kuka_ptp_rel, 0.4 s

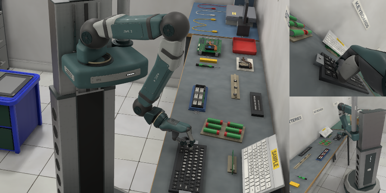R joints -31 67 136 -91 0, 412 232 22, 44 26 -86, 74 45 51, 0, tips 21 44 81, 17 50 125, 6 44 74. Torso joints 723. Base. Camera 1456 -560 922, -77 43 -47, 47 88 4

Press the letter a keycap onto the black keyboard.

PTP_REL {A1 -0.11, A2 -0.85, A3 0.61, A4 0.21, A5 0.05}
SET_index({index_x 0.2, index_y 0.0, index_z -0.3})
